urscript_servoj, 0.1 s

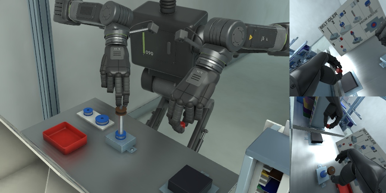R joints 117 5 -87 75 -98 68 -139, 558 127 162, 3 3 -100, 82 57 4, 48, tips 14 15 125, 24 78 125, 6 78 125, -10 40 66, -21 39 59. L joints -46 128 69 78 101 -66 14, 615 331 183, 0 0 -100, -98 19 0, 9, tips 15 -35 124, 24 -59 125, 6 -59 126, -10 -43 56, -22 -42 51. Torso joints 191. Camera 1181 540 588, -76 -42 -49, -50 86 5
servoj([2.0500, 0.0818, -1.5158, 1.3121, -1.7047, 1.1849, -2.4276]) # right
rq_move(127) # right
set_thumb([0.014, 0.015, 0.125]) # right
set_index([0.024, 0.078, 0.125]) # right
set_middle([0.006, 0.078, 0.125]) # right
set_ring([-0.010, 0.040, 0.066]) # right
set_little([-0.021, 0.039, 0.059]) # right
servoj([-0.8103, 2.2423, 1.2095, 1.3569, 1.7548, -1.1459, 0.2495]) # left
rq_move(231) # left
set_thumb([0.015, -0.035, 0.124]) # left
set_index([0.024, -0.059, 0.125]) # left
set_middle([0.006, -0.059, 0.126]) # left
set_ring([-0.010, -0.043, 0.056]) # left
set_little([-0.022, -0.042, 0.051]) # left
set_torso([0.191])

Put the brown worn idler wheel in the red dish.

servoj([2.0486, 0.0851, -1.5157, 1.3120, -1.7043, 1.1842, -2.4309]) # right
set_thumb([0.015, 0.015, 0.125]) # right
set_middle([0.006, 0.079, 0.125]) # right
set_ring([-0.010, 0.041, 0.066]) # right
set_little([-0.020, 0.039, 0.059]) # right
servoj([-0.8100, 2.2431, 1.2087, 1.3607, 1.7531, -1.1447, 0.2544]) # left
rq_move(255) # left
set_thumb([0.015, -0.046, 0.120]) # left
set_index([0.023, -0.053, 0.123]) # left
set_middle([0.006, -0.053, 0.122]) # left
set_little([-0.022, -0.041, 0.051]) # left
